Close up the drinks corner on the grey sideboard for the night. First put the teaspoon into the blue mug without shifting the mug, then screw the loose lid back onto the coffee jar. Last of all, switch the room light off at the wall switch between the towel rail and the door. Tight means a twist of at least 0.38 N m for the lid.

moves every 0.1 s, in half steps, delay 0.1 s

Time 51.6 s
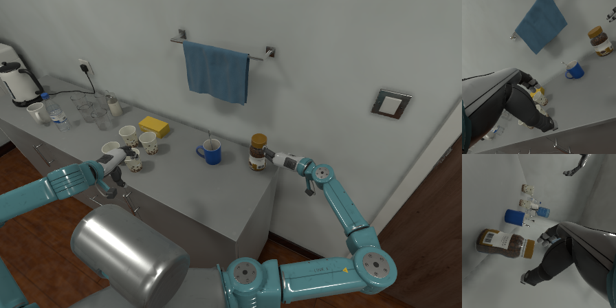C546 R539672417495541591406467509078t515501624i521592625m504595626e577666302 L411654379508594534480535409081t516501624i521406625m504405625e336636312

R561432481500522532500t500505500i500495500m500496500e500522472
R561434479500522532500t500505500i500495500m500495500e500520470
R563434477500522532500t500505500i500495500m500495500e499520474
R565434474500522532500t500504500i500495500m500495500e499504474
R563436475498522532500t500504500i500495500m500495500e498490472
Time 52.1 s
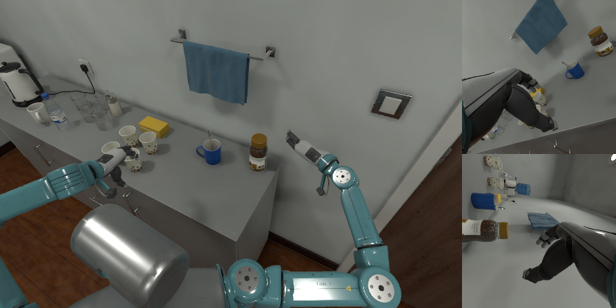C546 R556655411501541591423442527063t515508624i521584625m504588626e577670294 L411654379508594534480535409081t516501624i521406625m504405625e336636313

R563434473498522532500t500504500i500495500m500495500e498478468
R562436469500522532500t500504500i500495500m500495500
R561440471500522532500t500504500i500495500m500495500e496478472
R560440469500522532500t500504500i500495500m500494500e494474470
R562440465500522532500t500504500i500495500m500494500e490462464
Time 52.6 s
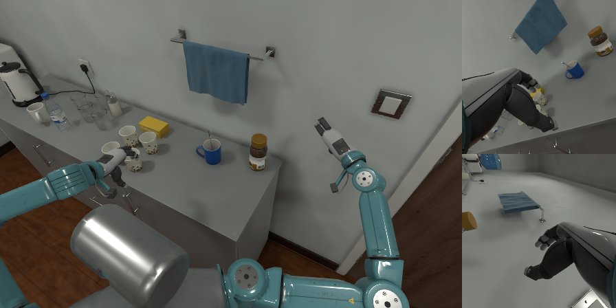C546 R573638404506543590450423540049t515514624i521576625m504580626e576664286 L411654379508594534480535408081t516501624i521406625m504405625e336636312

R562442463500522532500t500504500i500495500m500494500e488456465
R560444463498522530500t500504500i500495500m500494500e486454467
R560444461500522530500t500504500i500495500m500494500e484456467
R560448461500524532500t500504500i500495500m500494500e482454471
R558450463500522532500t500504500i500495500m500494500e481454475
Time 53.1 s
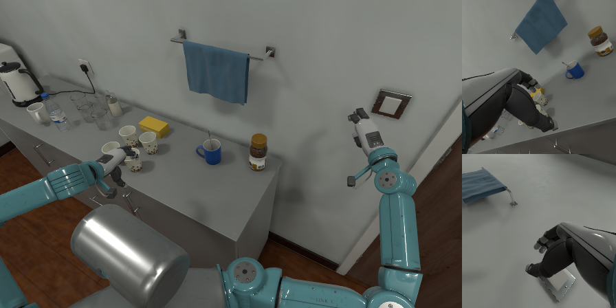C546 R589623394511547588482414548035t515520624i521568625m504570626e573652278 L411654379508594534480535409081t516501624i521406625m504405625e336636313

R556454469500520530500t500505500i500495500m500494500e483456485
R553462481499518526500t500505500i500495500m500494500
R540478502499512516500t500505500i500494500m500494500
R525492519t500505500i500494500m500494500
R511500521t500505500i500494500m500494500
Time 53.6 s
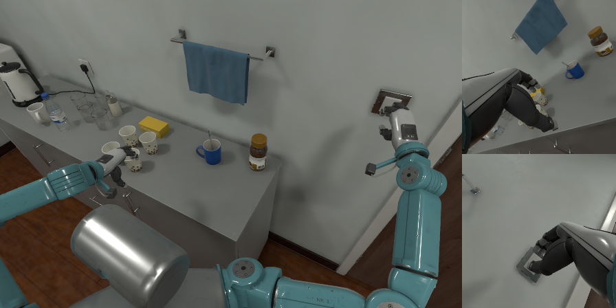C546 R602614389513551585508414550019t515527625i521560626m504561626e570644279 L411654379508594534480535409081t516501624i521406625m504405625e336636313

R507502512t500505500i500494500m500494500
R502500504t500505500i500494500m500494500
Rt500505500i500494500m500494500
Rt500505500m500496499
Rt500506500
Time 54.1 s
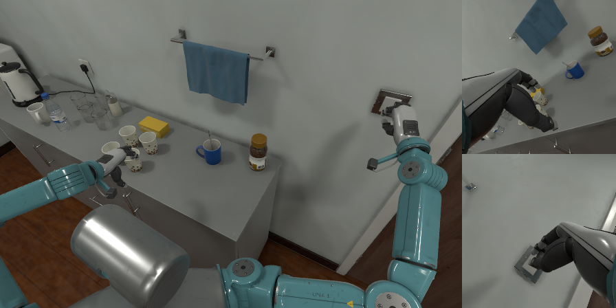C546 R603614391513550585508414550003t516534625i521552626m504552626e571644280 L411654379508594534480535409081t516501624i521406625m504405625e336636313

Rt500506500
R509502512t499506500
R524504535t500504499i500498499m500499500
R533506550t501515494i499490496m500496498
R529506549t502517493i498488495m500495497
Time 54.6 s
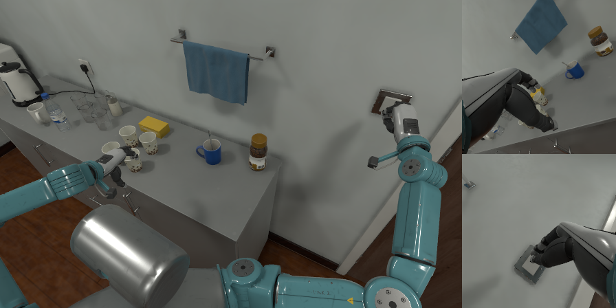C546 R606615396513551585508414550000t515540625i521551626m504550625e573645288 L411654379508594534480535409081t516501624i521406625m504405625e336636313

R522502537t501511496i499492497m500497499
R518500529t501501500i500497499m500501501
R513500521t501500499i501498499
Rm501500500
R502500502
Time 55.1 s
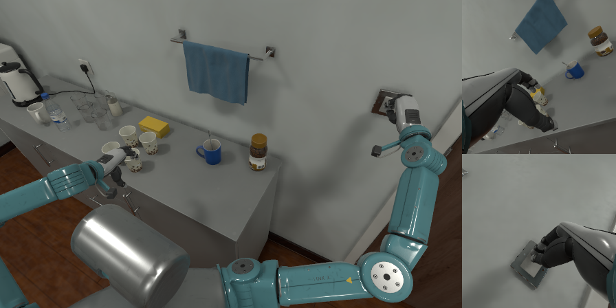C546 R611616404513551585508414550000t515541624i522550625m504549625e574647297 L411654379508594534480535409081t516501624i521406625m504405625e336636313

hold
hold
hold
R500498504
R502498508
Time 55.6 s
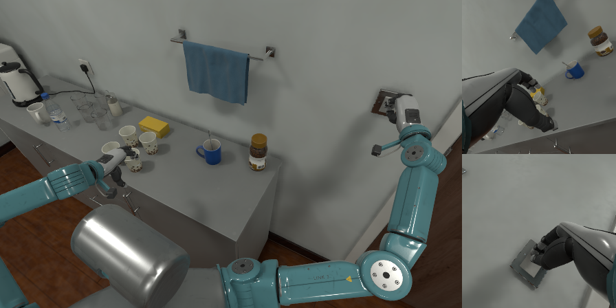C546 R611616404513550585508414550000t515540623i522550625m505549625e574647297 L411654379508594534480535409081t516501624i521406625m504405625e336636313

R505500512
R507500512t500503500
R507500510
R507502510
R507500510i499498499
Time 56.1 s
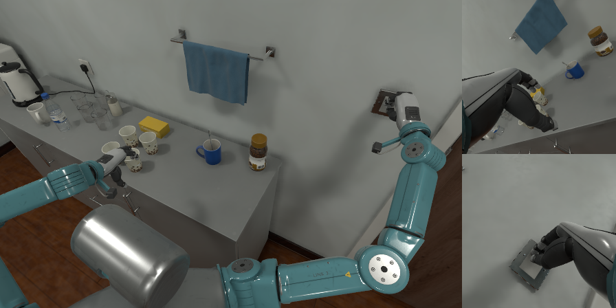C546 R612615407513550585508414550000t515541624i522550625m505549625e574647301 L411654379508594534480535409081t516501624i521406625m504405625e336636313

R507502512t501503499i499497499
R507502512
R509502514
R502504500i500498499
hold
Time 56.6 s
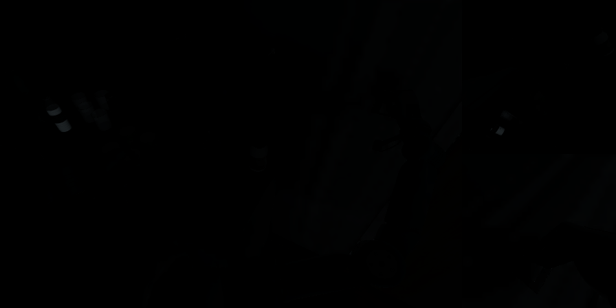C546 R613615409513550585508414550000t515539624i521550625m505544622e574647304 L411654379508594534480535409081t516501624i521406625m504405625e336636313

hold
hold
hold
hold
R487502481
R474504455t500503499
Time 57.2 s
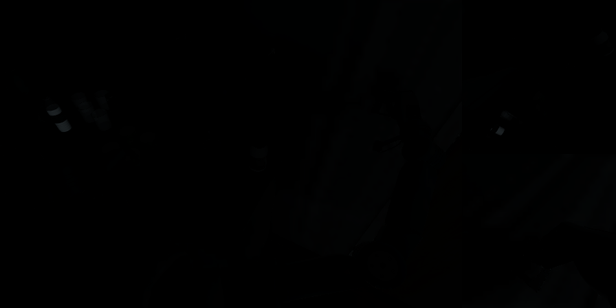C546 R612615407514551585508414550000t515541624i522551625m505548624e574647300 L411654379508594534480535409081t516501624i521406625m504405625e336636313

R462510430t500498500i500503501m499506501
R458524420t500490500i501512501m500510501
R458542422t500485500i501517500m500519500
R460552428t500486500i499515499m500515500
R467548442m500510500e480522425
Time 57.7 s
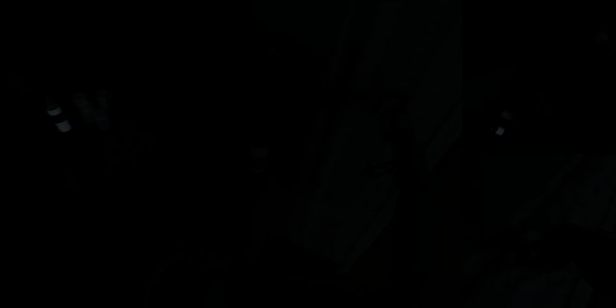C546 R602623388514550586508413549023t515528624i522566625m504565625e571650275 L411654379508594534480535409081t516501624i521406625m504405625e336636313

R476536457e483516447
R487520477m500502500e491510472
Re498504492
R500502500
hold
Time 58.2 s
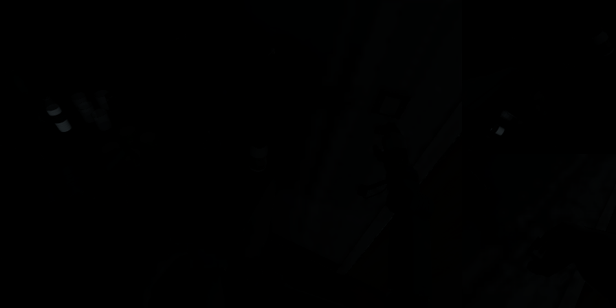C546 R599628382513550585508413549031t515524624i521569625m504569625e569653267 L411654379508594534480535409081t516501624i521406625m504405625e336636313

hold
hold
hold
hold
hold
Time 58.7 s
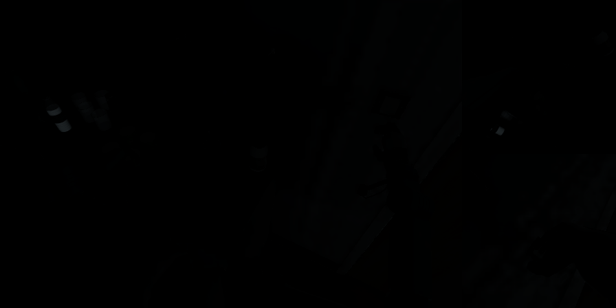C546 R599628382513550585508414550031t515524624i521569625m504570625e569653268 L411654379508594534480535409081t516501624i521406625m504405625e336636313

hold
hold
hold
hold
hold
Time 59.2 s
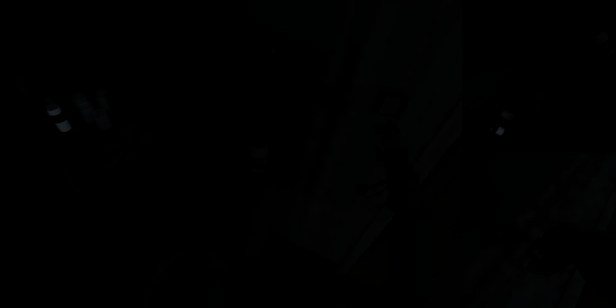C546 R599628382513550585508414550031t515524624i521569625m504570625e569653268 L411654379508594534480535409081t516501624i521406625m504405625e336636313

done
